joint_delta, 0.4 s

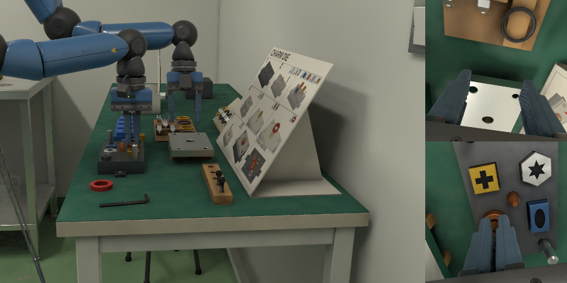R joints -29 10 87 0 -97 -62, 443 -13 52, 1 0 -100, -100 -2 -1, 8. L joints -5 24 70 12 -92 -83, 578 124 73, 1 -20 -98, 100 2 1, 59. Torso joints 807. Base. Camera 490 -1188 361, 12 96 -26, 99 -12 2

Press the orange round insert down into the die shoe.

R503501483500515497501 L501507488500503499500 T498 B500500500
